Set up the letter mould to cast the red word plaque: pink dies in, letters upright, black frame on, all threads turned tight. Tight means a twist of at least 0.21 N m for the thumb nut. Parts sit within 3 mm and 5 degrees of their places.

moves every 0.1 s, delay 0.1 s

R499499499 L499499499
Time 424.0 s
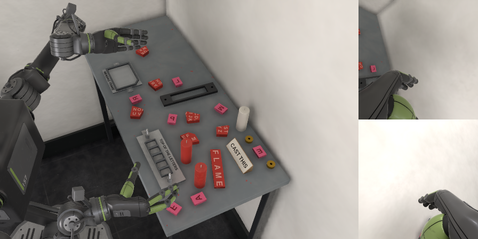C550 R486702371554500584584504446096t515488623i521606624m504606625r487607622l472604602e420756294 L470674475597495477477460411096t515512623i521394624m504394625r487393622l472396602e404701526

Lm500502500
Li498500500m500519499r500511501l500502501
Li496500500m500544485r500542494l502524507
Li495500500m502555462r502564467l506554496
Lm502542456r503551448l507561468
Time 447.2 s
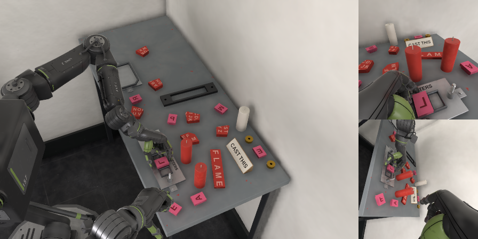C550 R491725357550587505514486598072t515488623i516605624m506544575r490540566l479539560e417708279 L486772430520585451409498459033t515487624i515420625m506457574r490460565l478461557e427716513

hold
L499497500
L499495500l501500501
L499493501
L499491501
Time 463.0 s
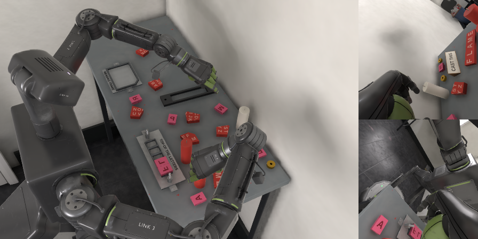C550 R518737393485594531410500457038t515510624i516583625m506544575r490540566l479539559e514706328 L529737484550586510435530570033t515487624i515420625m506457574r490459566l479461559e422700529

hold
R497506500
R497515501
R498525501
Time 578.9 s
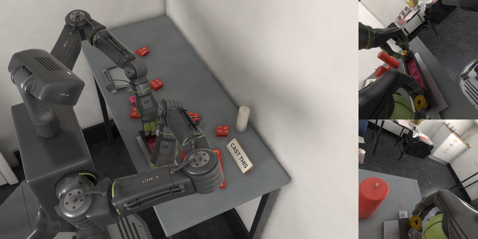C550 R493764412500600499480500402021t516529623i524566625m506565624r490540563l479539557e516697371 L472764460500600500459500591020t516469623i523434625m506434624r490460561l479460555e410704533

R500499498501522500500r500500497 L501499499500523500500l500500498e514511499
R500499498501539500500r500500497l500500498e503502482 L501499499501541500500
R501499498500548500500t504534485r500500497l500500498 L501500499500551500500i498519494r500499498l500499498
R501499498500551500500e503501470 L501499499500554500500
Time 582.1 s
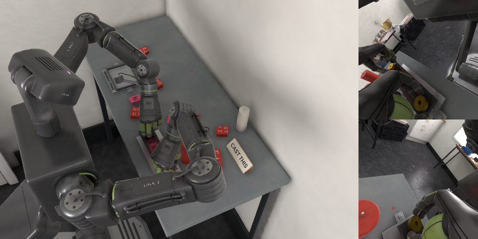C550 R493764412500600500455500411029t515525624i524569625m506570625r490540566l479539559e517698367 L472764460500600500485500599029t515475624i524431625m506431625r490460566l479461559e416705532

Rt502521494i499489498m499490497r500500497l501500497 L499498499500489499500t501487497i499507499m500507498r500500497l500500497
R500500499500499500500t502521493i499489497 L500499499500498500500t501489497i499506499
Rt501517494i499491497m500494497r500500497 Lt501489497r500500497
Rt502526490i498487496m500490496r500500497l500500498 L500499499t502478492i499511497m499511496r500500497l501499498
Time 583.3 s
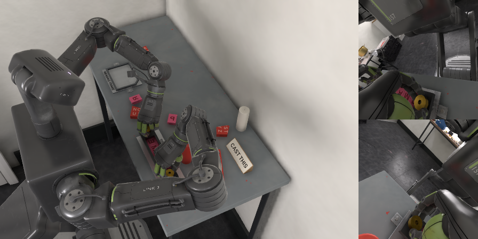C550 R494764412500600500414500449020t514530623i523565625m505565624r490541558l479541552e517697357 L473764460500600500544500590020t516469623i524433625m506434625r490459558l479459552e430709527

R500500497501550500500 L500499498501552500500r499499499e540493472
R499500498501535500500 L500499499501536500500
Rr500501499 L499499499500514500500
R499500499500503500500 L499499500500503500500t502466484r500498499
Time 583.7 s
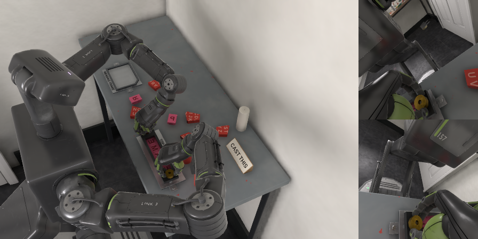C550 R494764412500600500401500514020t513530623i523566625m505565624r490541557l478542551e516696341 L473764459500600500592500540020t517469623i525433625m506434625r490458556l478459551e445707517

hold
Rt506530488i498484495m500486494r500501500 Lt501471488i497517495m499515494
Rt502513496i499493498m500494498 Lt501487496i499507498m500507498r500501500
Rt500499500i500501500m500501500r500499500 Lt500501500i500499500m500499500
Rt500497500i500503500m500503500r500499500 Lt501503500i500497500m501497500
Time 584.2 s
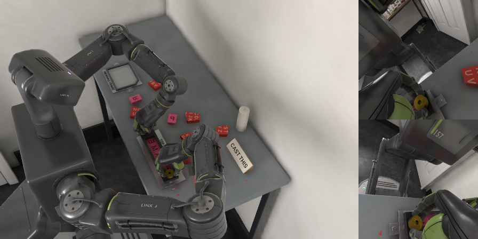C550 R494764412500600500401500517021t513530623i523566625m505565625r490543556l478542551e516697340 L473764459500600500593500537021t516469623i525433625m506434625r490457556l478459551e446708517

R499500499t500496500i500505500m500505500 L499500499t500504500i500495500m500496500
Rt501493500i500507500m501507500r500500503l500499503 Lt500508500i499494500m500494500r500500503l500500502
Rt502494500i500504500r500499503 L498499500t499507500r500501503l500501503
Rm501502500r500499507l501498506 Lt499505501i499499500m500498500r500502507l501502506
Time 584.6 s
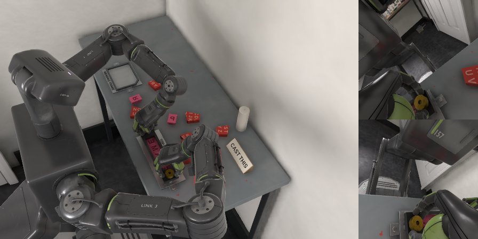C550 R494764412500600500401500516031t513525623i523571625m505571625r490542557l478541551e516697340 L473764459500600500593500537030t516474624i524428625m506429625r490458557l478459551e446708517

Rt501499501l500499504 L499499500t499501501i500501500r500501505l501502505
Rm500499501l500500502 Lr500500504l500500503
R498499500500498500500r500500502l500500502 L499499499500498500500r500500502l500500502
R498499500500483500500r500500502 L498499500500482500500r500500502l500500502e488498509
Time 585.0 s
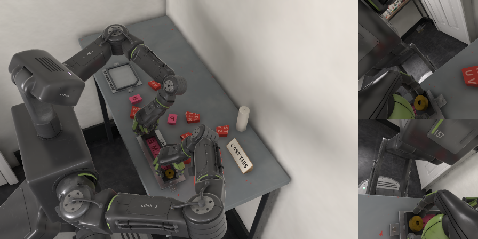C550 R493764412500600500401500516037t515521624i523573625m506573625r490541564l478540556e516697340 L473764459500600500593500538036t515479625i524427625m506427625r490459563l478460557e445708517

R499499500500463499500e505500534 L498499500500461500500r500500502
R499499502500452499500r500500502l500500502 L499499501500449500500r500500502
R498499502499449500500e502500544 L499499501500446500500e458498525
R498499500499449500500 L499499501500446499500
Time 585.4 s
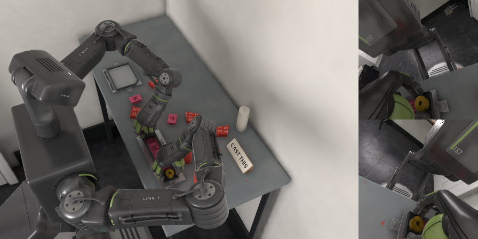C550 R493764412500600501404501471036t515521624i523573625m506573626r490540565l478539558e517697351 L472764459500600501565500576036t515479625i524427625m506427625r490459566l478461559e436707523

R499499499500450499500t500504500i500497500m500496500e497497535 L499499500500447499500t500496500i500503500m500503500e454494519
R499499500500450500500i500496500 L499499499499447499500t500492499i499503500
R499499501499451500500i500496500e495496527 L498498500499449500500t500497500i500502500m500502500e460486509
R499500501499467500500t500505499i500498500m500497499r500500499 L498498500499465500500t501490498i499505499m500504499r500500499
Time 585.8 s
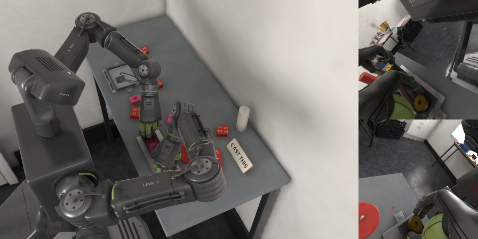C550 R493764412500600500452500412031t515524624i523571625m506570626r490540566l478540560e517696367 L472764460500600501489499599031t515475625i524429625m506429625r490460566l478461559e417705532

R500499500500487499500t500501500m500499500 L499498498499485500500t502480494i499511498m500510497r500500497l501500497
Ri500499500 L501499498t502475491i499513497m500512496
R501499498500500500500t500501500i501500500m500498500 Lt500502500i500499500m500499500r500500501l500500501
Rt500504500m500495500r500500501 Lt501487497i499505499m500505499r500500501l500500501
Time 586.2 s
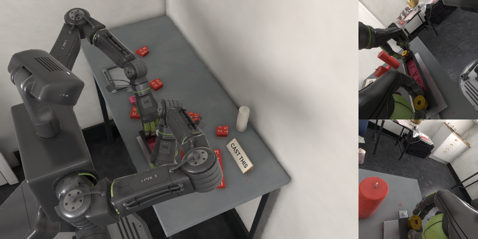C550 R493764413500600500480500402027t515526624i523569625m506568626r490540566l478540560e516696371 L472764460500600499458500591022t515470624i524433625m506433624r490460564l479461557e410702533

Rt500505500i500501500m500495500 Lt503473490i498512497m499512496r500499498l500499499
Rt500502500i500499500m500499500 Lt504463483i498518494m499517493r500500497
Rt501514496i499492499m500493497r500500498l501500498 Lr500500497l501499497
Rt503526490i498486496m500487493r500500497 Lt504464483i497519494m500517493r500500497
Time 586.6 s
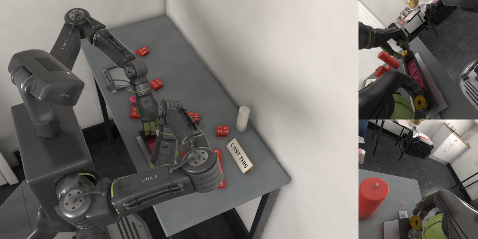C550 R493764412500600500480500402025t515527625i524569625m506566626r490540566l478540560e516696371 L472764460500600499458501591021t516470624i524434625m506434624r490459563l479460557e410702533

Rt504532486i498484495m500483492l501500497 L500499498501501499500l500500498
R500500499501514500500t503525490i498488496m500487494r500500497 L501499499501515499500r500500497l500500498
R500499498501534500500i498489497r500500497l500500498e503501485 L501500499501536500500t504464483l500500498
R501499498501547500500l500500498 L501500499501549501500r500499497l500499498e537517493
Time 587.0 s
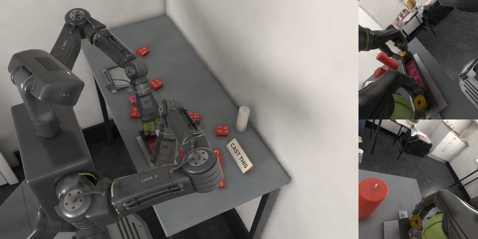C550 R493764413501600500472500404021t515530624i524566625m507565625r490540563l479540557e516696370 L472764460501600500467500594020t516469624i524433625m506434625r490459560l479460554e411702532

R501499498500551500500m499488495r500500497l500500498 L501500499500554500500
R500499498500552500500t503529489i498487496m499486494l500501498e503503465 L501500498500555500500e547508482
R500499497501551500500t504532486i498485495m499484492r499500497l500501498 L500500498500555500500t502465483i498520493r499499499l500499498
R500499497501551500500t505535484i498483494m499482492r499501497l500501498e498500456 L500500498501555500500e546500474
